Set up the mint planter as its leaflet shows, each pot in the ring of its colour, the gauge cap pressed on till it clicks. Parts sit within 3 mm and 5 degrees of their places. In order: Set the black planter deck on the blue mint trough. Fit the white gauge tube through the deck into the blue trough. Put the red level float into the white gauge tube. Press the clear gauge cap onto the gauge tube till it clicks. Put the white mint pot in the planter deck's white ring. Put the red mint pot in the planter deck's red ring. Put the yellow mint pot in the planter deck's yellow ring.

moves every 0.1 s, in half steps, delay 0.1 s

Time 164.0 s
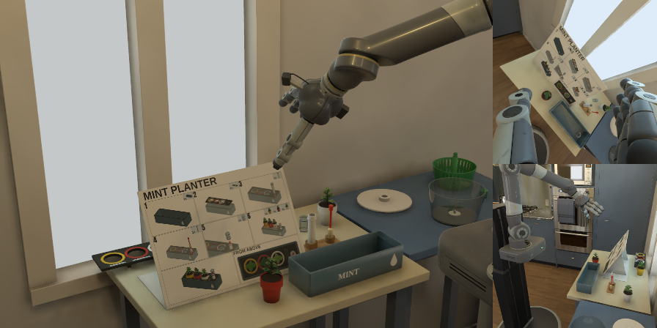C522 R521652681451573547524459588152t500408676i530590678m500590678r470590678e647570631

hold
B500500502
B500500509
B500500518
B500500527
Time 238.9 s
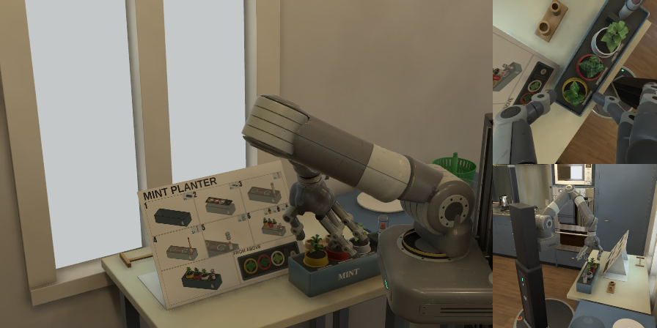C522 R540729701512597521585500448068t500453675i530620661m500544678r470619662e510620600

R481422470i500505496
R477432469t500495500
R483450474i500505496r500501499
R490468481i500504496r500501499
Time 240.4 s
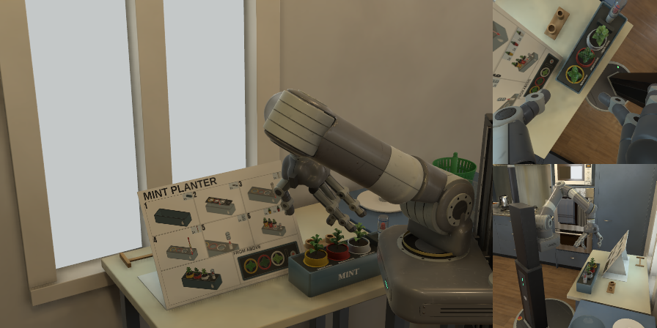C522 R535709693513597521585500448089t500442676i530624657m500555678r470625657e520614584

done
